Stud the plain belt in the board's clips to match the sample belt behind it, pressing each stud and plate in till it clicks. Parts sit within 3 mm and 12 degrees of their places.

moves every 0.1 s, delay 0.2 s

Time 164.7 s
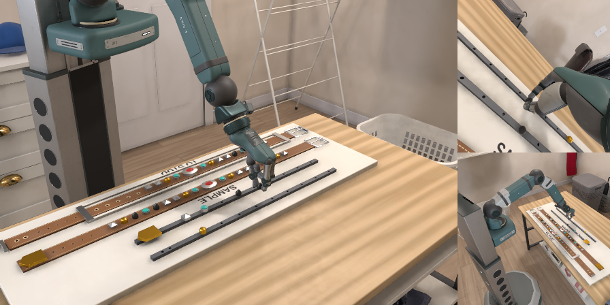C528 R520648490501600499569498428003t515534625i516559626m506544569e461525547

R445500504500507501500
R445500504500508501500
R446501504501509500500
R446501504501509501500
R445500504500509501500
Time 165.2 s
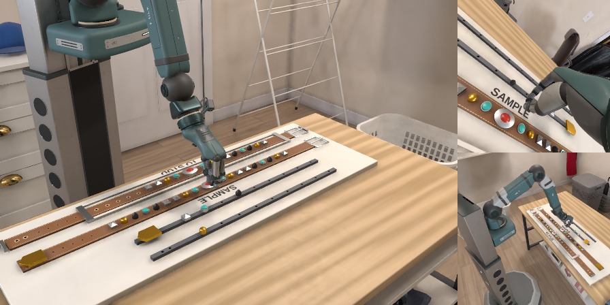C528 R491648493501600499559498419003t515534625i516559626m506544569e450515543

R445500504500510500500
R446501504500510500500
R450503503500509501500
R457506503500508501500
R469511502500506501500
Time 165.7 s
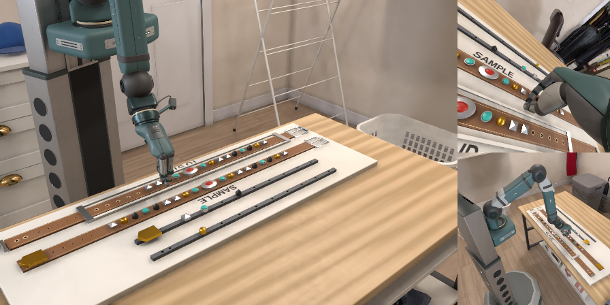C528 R462648495501600499543498410003t515534625i516559626m506544569e437510538

R481514501500504500500
R491513500
R497510500
R499506499
hold
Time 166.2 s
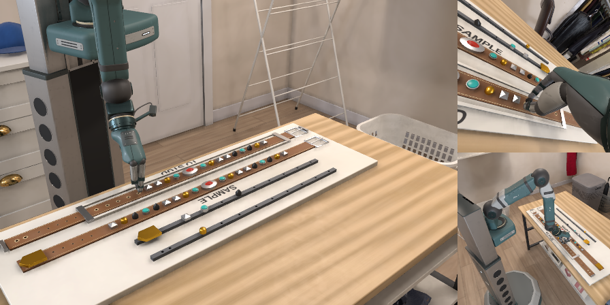C528 R448653497501600499534498406003t515534625i516559626m506544569e431514533

hold
R500500500
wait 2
R500501500
Rt501505499i500495499m500500499
Rt500502500i500498500
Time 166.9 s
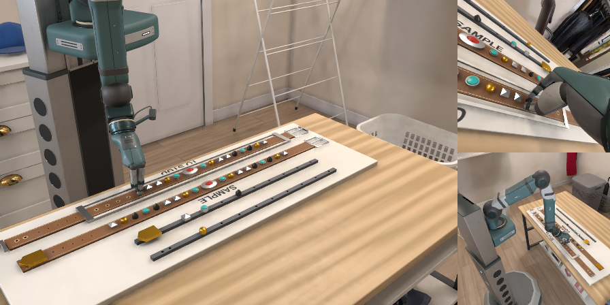C528 R448655496501600498534498406003t515534625i516559626m506544569e431516533

Rt500499500i500501500m500500501
Rt500497500i500503500m500500501
Rt500495499i500505499
Rt500493499i499507499m500500502
Rt500495500i499504500
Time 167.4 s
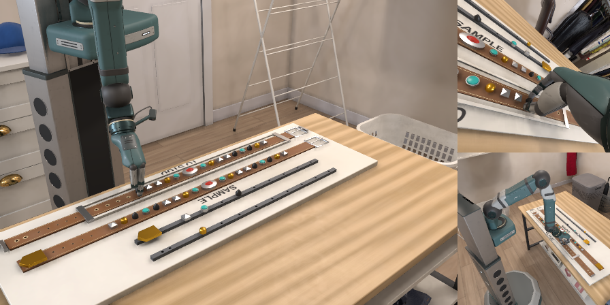C528 R448655496501600498534498406006t515532625i516561626m506544570e431516533

Rt500498500m500499503
Rm500500502
Rt500501500m500500502
hold
R500495500m500500501
R500490500t500499500i500501499
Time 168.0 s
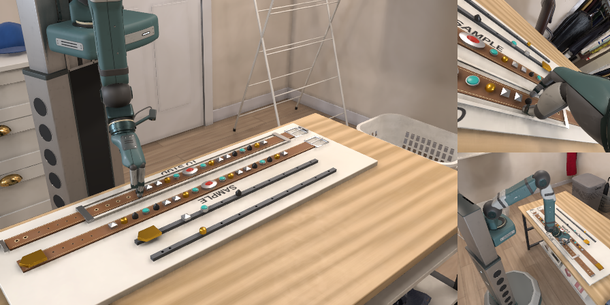C528 R448655496501600498534498406013t515527624i515566626m506544573e431516532

R504486498501499500500
R510485495501498500500
R521488490500496500500
R532492485500494500500
R541496481500493500500
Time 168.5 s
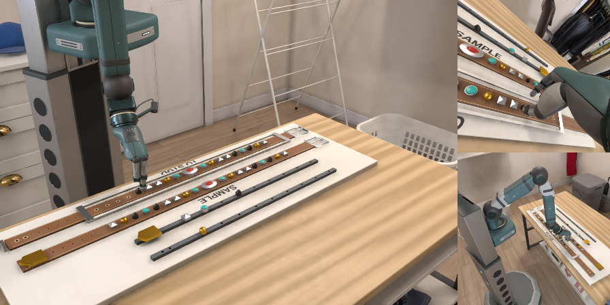C528 R451649495500600499536499407014t515526625i515567625m507544574e431511535

R547499479500493500500
R549499478500493500500
R548500479500493500500
R544501481499494500500
R537503484499496499500
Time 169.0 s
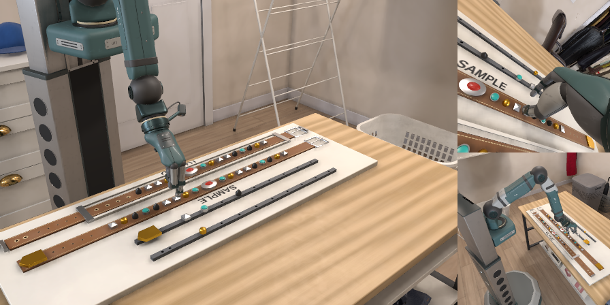C528 R475648484500600499548500412014t515526625i515567625m507544574e440513538

R526505489500497499500
R515507494
R507506498
hold
R500501500
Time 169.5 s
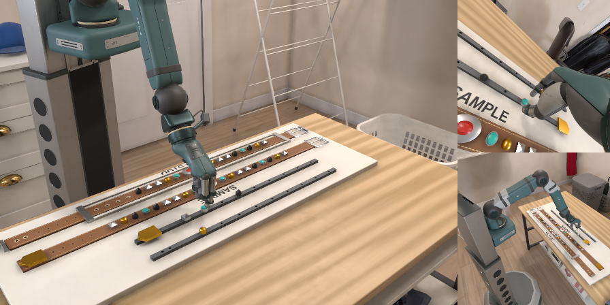C528 R490651477500600499553499415014t515526625i515567625m507544574e448522537

hold
hold
hold
R500506500
R500511500
R500510500
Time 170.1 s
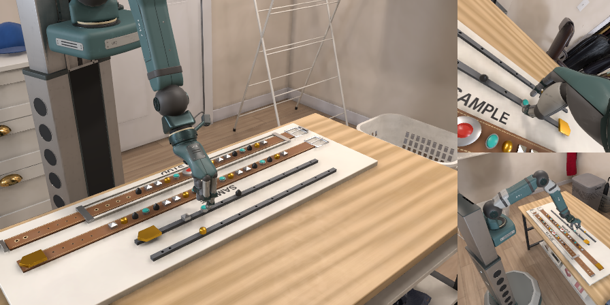C528 R490651477501600499553499415014t515526625i515567625m507544574e448522537

R500507500
hold
R500501500
Rt500506500i500496501
hold
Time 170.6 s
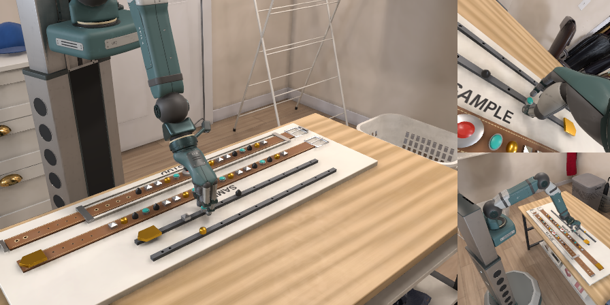C528 R490655477501600499553499415014t515526625i515567625m507544574e448526536

Ri500495500
Rt500505500i501493500
Rt500502500i501493500
Ri500498499
Rt500504498i500496498m500500499
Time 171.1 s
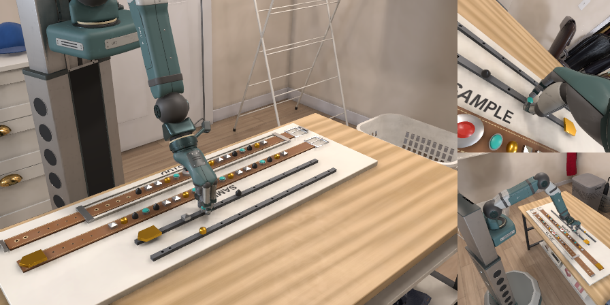C528 R490655477501600499553499415006t515532625i515562626m507544574e448526536

Rt500505498m500500497
R500499500t501508498i501494499
R500495500t501507499m500500497
R499490501m500500497
R496487502
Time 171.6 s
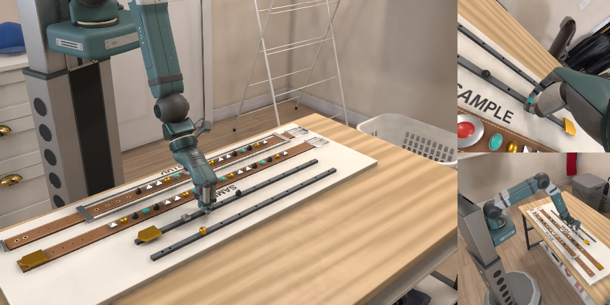C528 R490654477501600499553499415005t515533624i515561626m507544571e448525536

R491486503500501500500
R481488506500503500500
R471492509500504500500
R463496511500505500500
R459499513500506500500
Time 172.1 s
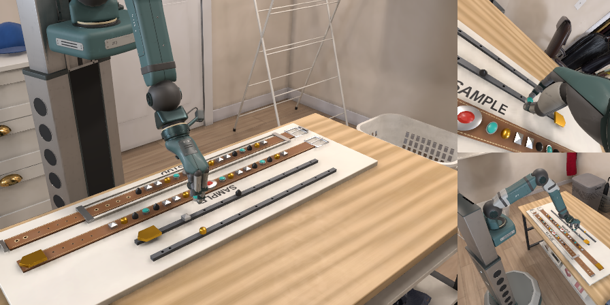C528 R484648479501600499551499414005t515533625i516561626m507544569e446519538

R457500513500507500500
R456500513500507501500
R456500513501507501500
R456501513501508501500
R460503512500507500500
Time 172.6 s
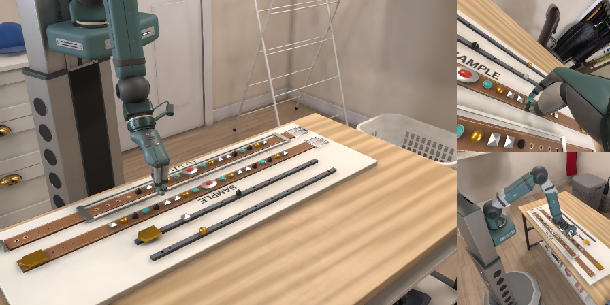C528 R461648486501600499540498408005t515533625i516561626m507544569e436512537

R466507510500506500500
R476511507500505500500
R485513503500503500500
R492512501
R497510500
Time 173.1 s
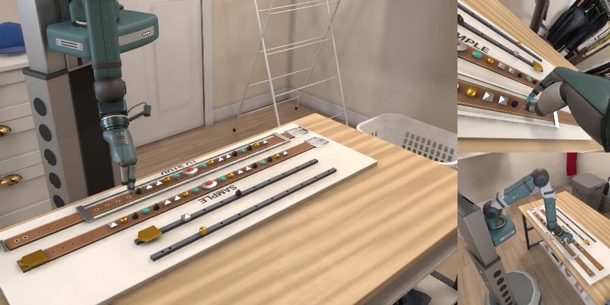C528 R444652492501600499529498404005t515533625i516561626m507544569e427513533

R499506500
R500503500
hold
hold
R500500500
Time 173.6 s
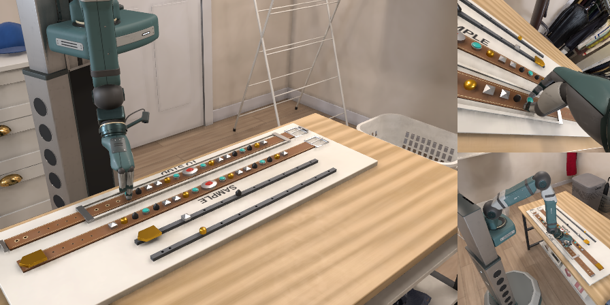C528 R443655492500600499528499404005t515533625i516561626m507544569e427516531

R500501500t501504499i501495499
Rt500501500i500498500
Rt500499500i500501500
Rt500497500i500503500
Rt500495500i499505500
Rt500493499i499507499m500500502
Rt500495499i500505499
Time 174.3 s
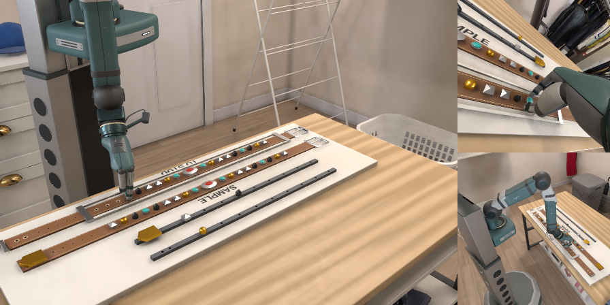C528 R443655492500600499528499404007t515531625i516563626m507544569e427516531

Rt500498499i500502499m500500502
Rt500501500m500500502
Ri500499500m500500502
R499499500m500500502
R499495500m499500502
R501490500
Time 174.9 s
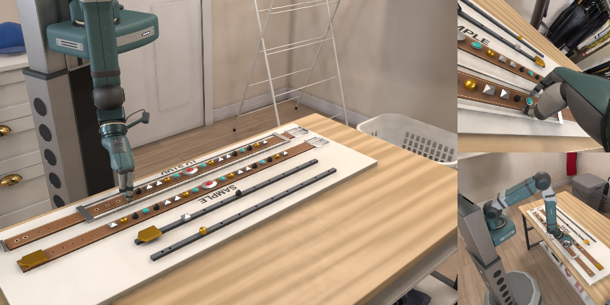C528 R443655492500600499528499404014t515526624i515568625m507544572e427516531

R505487500500499500500t500504499i500496499m499500500
R511486501500497500500t499500500i500499500m500500501
R523488501500495500500t500503499i500496499m500500499
R535492500500492500500t500502500m500500498
R544496500501490500500m500500497
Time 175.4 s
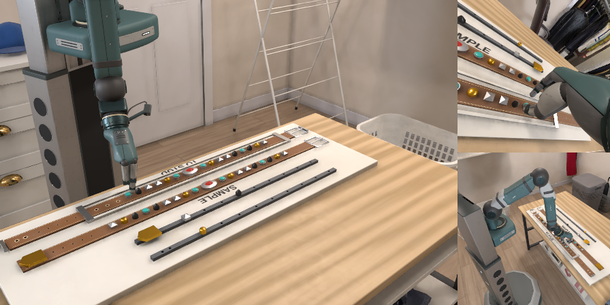C528 R448649492501600498533498405011t515528624i515566625m506543574e429510535

R550499501501490500500m500500497
R553500502500489500500t500498501i500503501m500500503
R553500502500490500500i500503501m500500502
R553499502500490499500m500500502
R553499503500491499500m500500501
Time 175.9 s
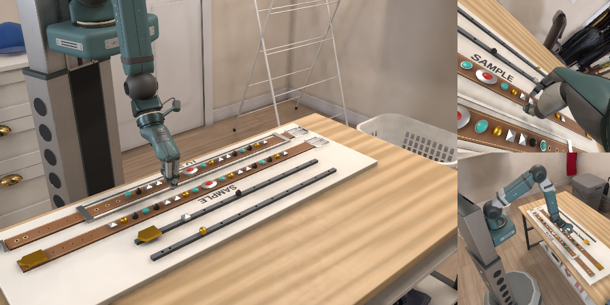C528 R474648492500600499550499414011t515528624i516566625m506543573e443512540

R553500503500491499500i499500500
R552500502500491500500
R547501502500492500500
R541503502500494499500
R529506502500496499500
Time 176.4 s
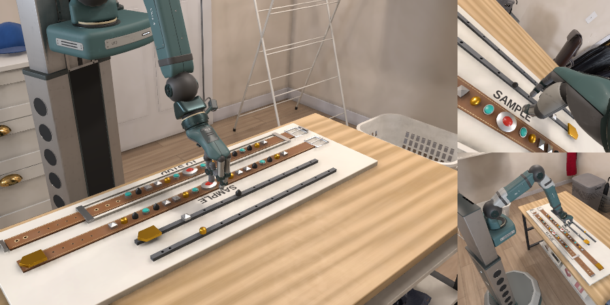C528 R501648493500600499564500423012t515528625i515566625m506543574e454517545

R517507501
R507505501
R502502500
hold
R500501501
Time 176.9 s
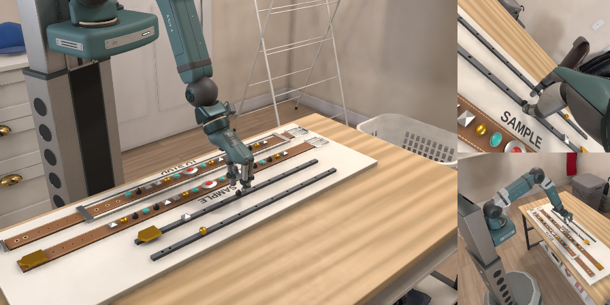C528 R510651494501600500567499425012t515528625i515566625m506543574e458522546

hold
hold
R500505500
R500510500
R500511500
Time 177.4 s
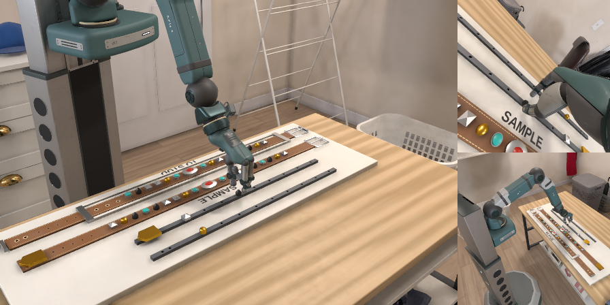C528 R510651494501600499567499425012t515528625i515566625m506543574e459522546

R500508500
hold
hold
Rt500506500i500495500
hold
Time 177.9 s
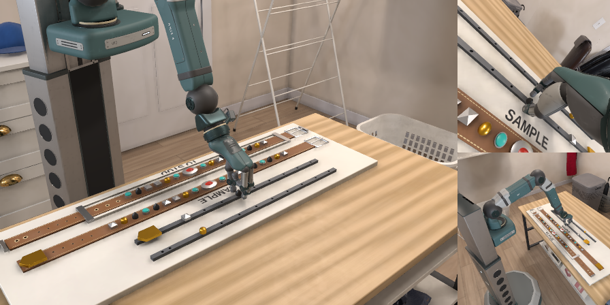C528 R510655494501600500567499425012t515528625i515566625m506543574e459526545

Rt500506500i501495500
Rt500506500i501494500
Rt500506500i501495500
Rt500502499i500498499
Rt500505498i500496498m500500499
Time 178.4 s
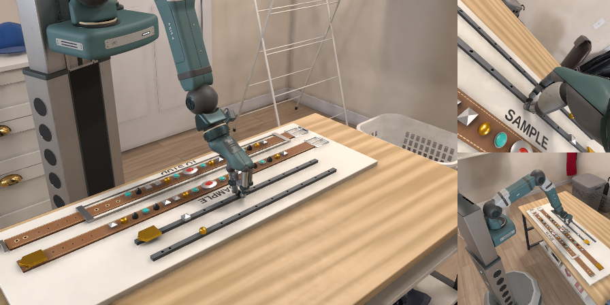C528 R510655494501600499567499425003t515534625i516560626m506543574e459526545

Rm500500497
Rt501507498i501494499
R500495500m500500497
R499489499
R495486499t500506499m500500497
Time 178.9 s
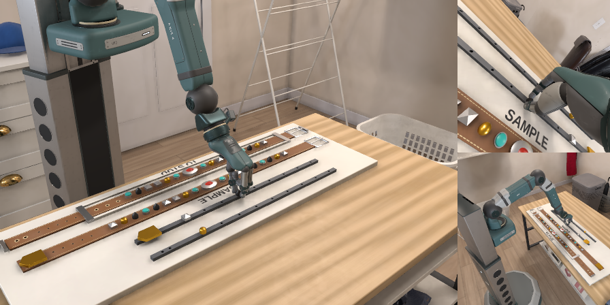C528 R510655494501600500567499425002t515534625i516560626m506543571e459526545

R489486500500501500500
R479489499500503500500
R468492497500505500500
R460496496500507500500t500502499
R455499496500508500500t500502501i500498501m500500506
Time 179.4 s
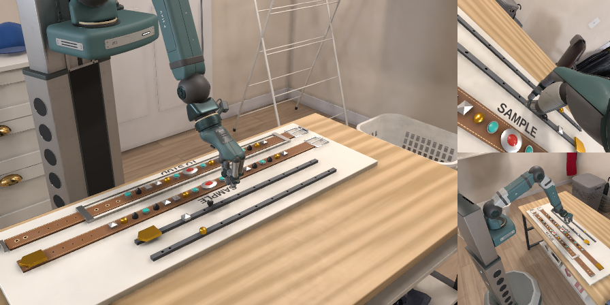C528 R501648493501600499563498422000t515540624i517555625m506543568e454517545

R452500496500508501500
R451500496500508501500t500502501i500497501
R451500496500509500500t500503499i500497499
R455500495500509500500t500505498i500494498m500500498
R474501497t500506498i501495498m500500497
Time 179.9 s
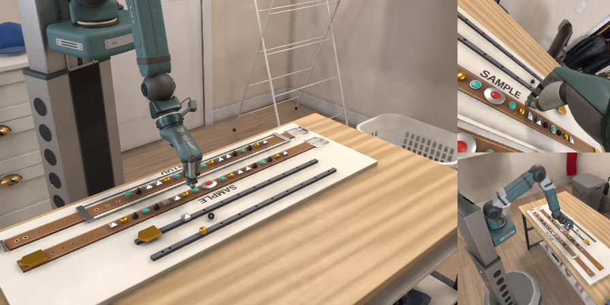C528 R478648491501600499552498414000t515541625i516554626m506543574e446513541

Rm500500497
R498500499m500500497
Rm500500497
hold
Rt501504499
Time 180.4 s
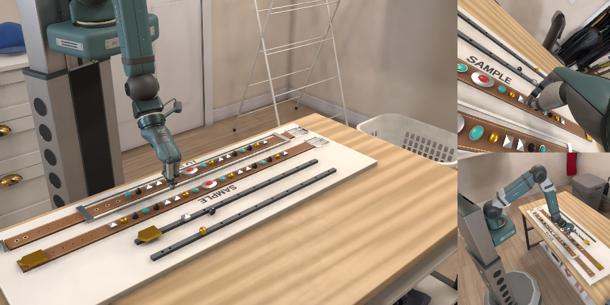C528 R469648490501600499546498411000t515542624i517553626m506544569e440512539

hold
R503500498t500499499i500501500m500500501
R508501495500499500500t500488500i499511501m500500504
R516502488500498500500t500481500i499518500m500500506
R525502482500497500500t500482500i499517500
R533500477500497500500
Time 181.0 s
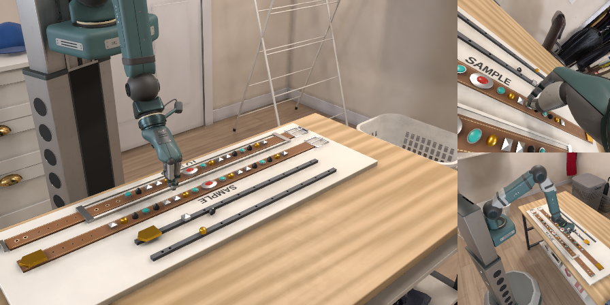C528 R471648489501600499547498412000t515540624i517555626m506543570e440512538

R536498474500497500500i499504500
R535499476500497500500
R530502479500497500500
R521505485
R513506492
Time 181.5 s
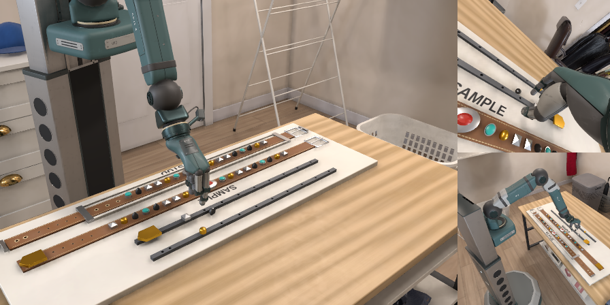C528 R488648477500600500552499415021t515522624i515572626m506543574e446519538

R506504497
R502502499
hold
Rt500501500
R500505500
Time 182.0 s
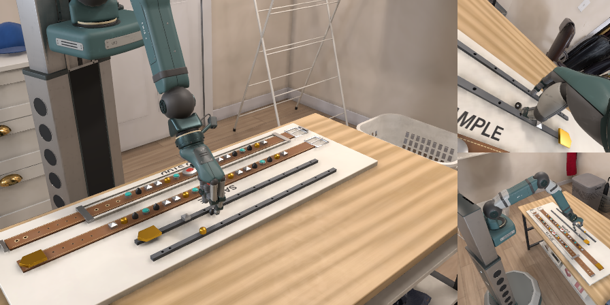C528 R494651473501600500553499416021t515522624i515572626m506543574e449525537

R500511500
R500510500
R500506500
hold
R501500500500499500500
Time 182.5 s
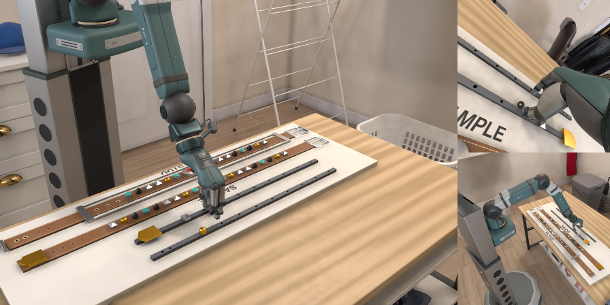C528 R494654473501600499553499416020t515522624i515572626m506543574e449528536

R502500499
R502500499
R502500500
R503500501
R504500501500499500500
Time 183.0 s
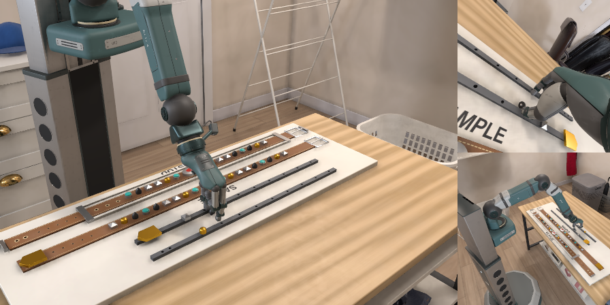C528 R495655472501600499554499416020t515522624i515572626m506543574e450529536

R504500501
R504500501
R504501501500499500500
R504501500
R504500500
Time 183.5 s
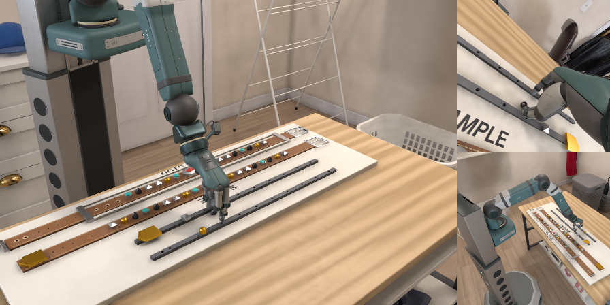C528 R497654473501600499555499416020t515522624i515572626m506543574e450529536

R504500499
R504500498
R504500498
R504500498500499500500
R502498499
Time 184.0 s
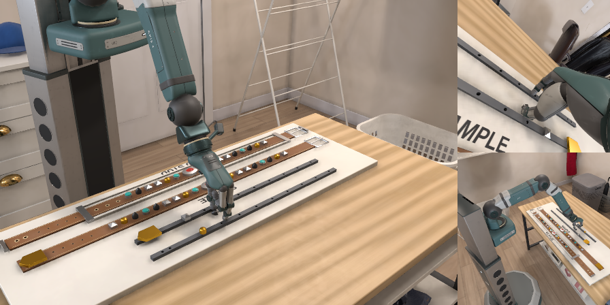C528 R499655472501600499556499417020t515522624i515572626m506543574e451530536

R501495499
R500491499
R500489500
R500492501
R500496500
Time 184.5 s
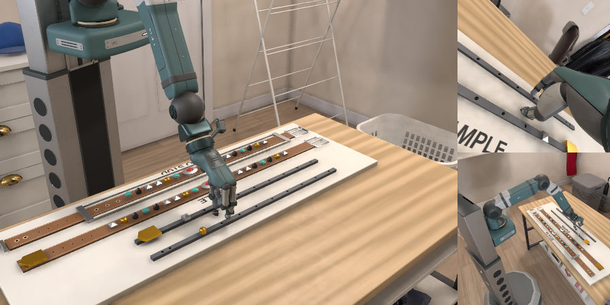C528 R500652472500600499556499417020t515522624i515572626m506543574e451529537

hold
hold
hold
R499499500501503498500t500504500i500494500
R499497500503507495500
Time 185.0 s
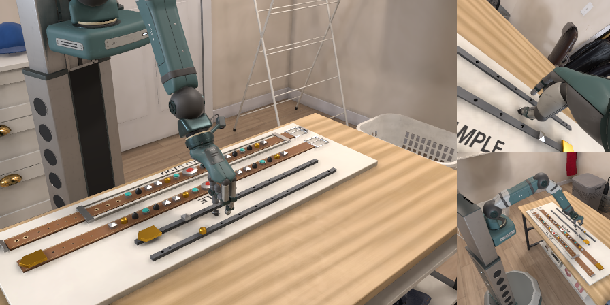C528 R500650472500600499556499417020t515522624i515572626m506543574e451527537

R498496500504510493500t500504500
R497496501504512492500t500499500
R496497501504513491500t500503500i500495499m500500498
R496497501503513491500t500502500i500500499m499500500
R496499502503512491500t500503500i500497499m500500499
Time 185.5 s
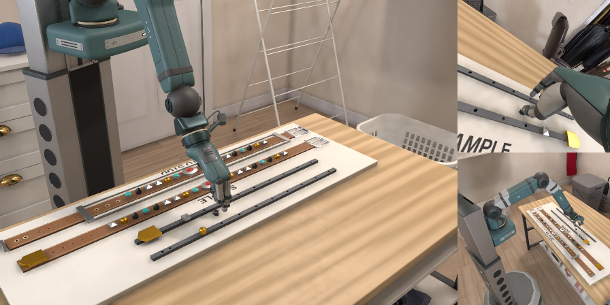C528 R499648472512599504541499409014t515526624i515566626m506543574e450525537

R496500502503512491500t500501500i500502500m500500501
R495500502502511491500
R495501502502511491500
R496502503502510491500
R496503502501510491500
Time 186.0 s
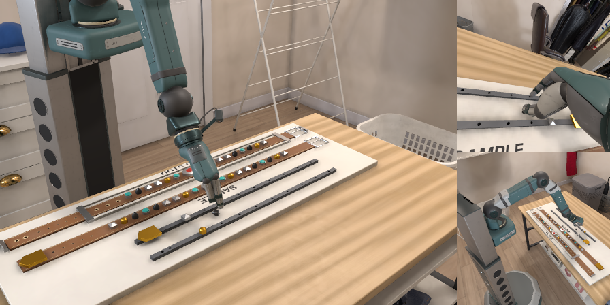C528 R498648473530595505519499402011t515528624i515565625m506543574e449524537

R496505502501509491500
R497505502500509491500
R497505502500507492500
R498505501500505494500
R499504501500503497500
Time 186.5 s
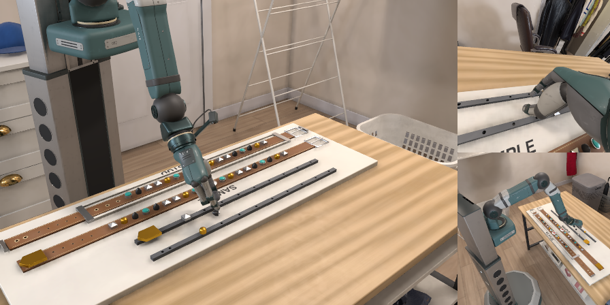C528 R496650474546589500501499400011t515528624i515565625m506544574e448526536

R500503500500501499500
R500502500
hold
hold
hold
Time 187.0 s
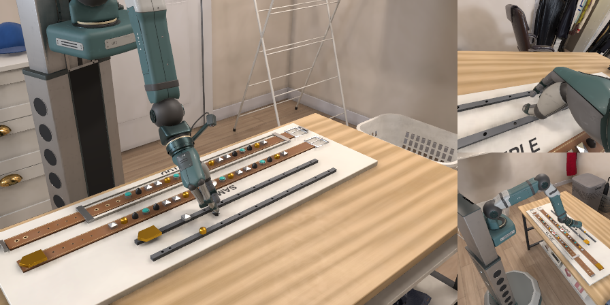C528 R496651474550587498498499400011t515528624i515565625m506544574e448528535

R500507500
R500513500
R501512500
R500508500
R500504500
hold
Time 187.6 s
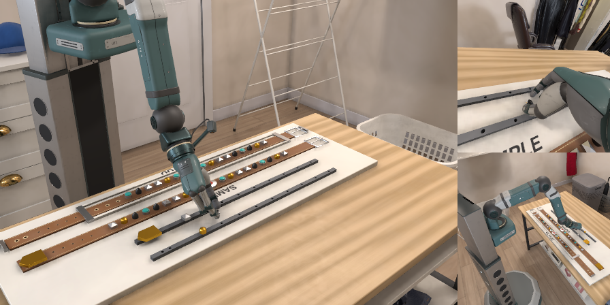C528 R496656474550587498498499400011t515528624i515565625m506544574e449532534

hold
Rt500504500i500497500
hold
Rt500504500
Rt500504500i500497500
Ri500497500
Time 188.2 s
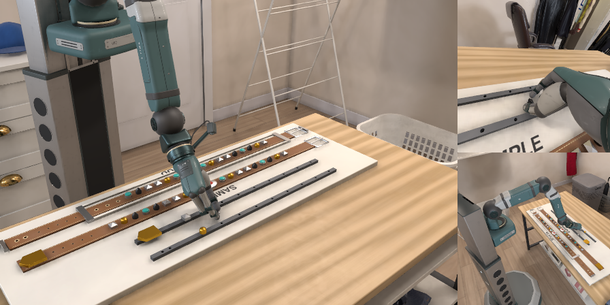C528 R496656474550587498498499400006t516532624i516563625m506543574e449532534

Rt499504500i500497500
Rt499502500
Rt500503499i500497499m500500499
R500499500m500500497
R500495500t501504499i501495499
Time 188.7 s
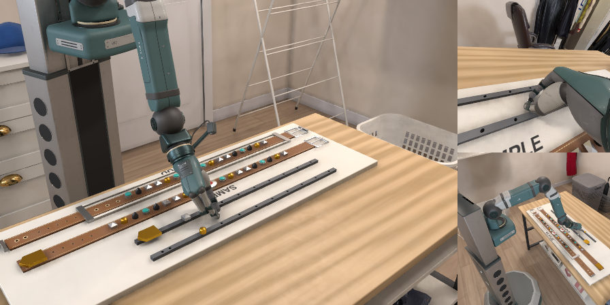C528 R496656474550587498498499400003t515534625i515561625m506543574e449532534

R499490500m500500497
R498487500500498503500m500500497
R497487501500495506500i500497499m500500497
R493488502500493509500
R489488502500491512500
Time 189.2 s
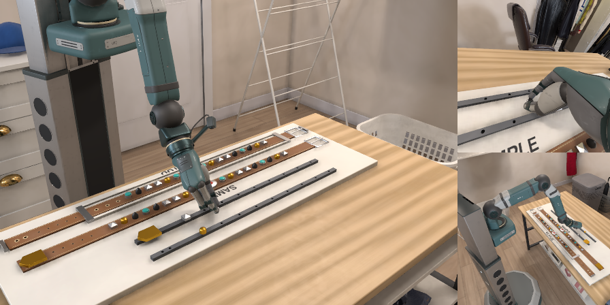C528 R495651475546589500501499400002t515534624i516560625m506544569e448527535

R485491503499490513500
R482495504498489512500
R482497505498489512500
R482499505498488512500
R482500505498488512500
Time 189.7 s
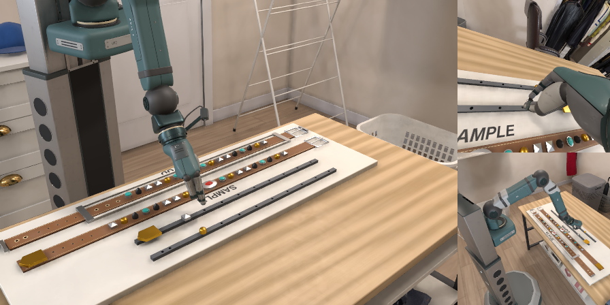C528 R487648476527596503518498402002t515535624i516560625m506544569e445521536

R481500505497487512500
R481499505496487512500
R482499506496487511500
R482500506495486511500
R481500506494486511500
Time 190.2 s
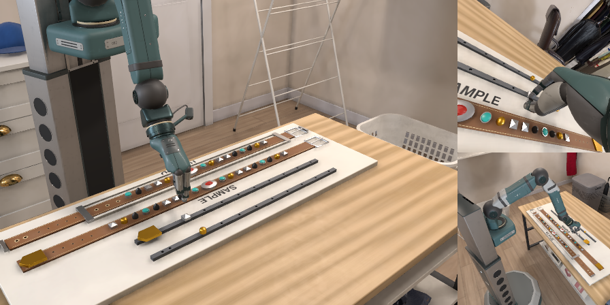C528 R475648479502600500544499410002t515535624i516560625m506544569e441516537

R481500506494487510500
R481500506493487510500
R481501506493487510500
R480501506493488509500
R480500506492489509500
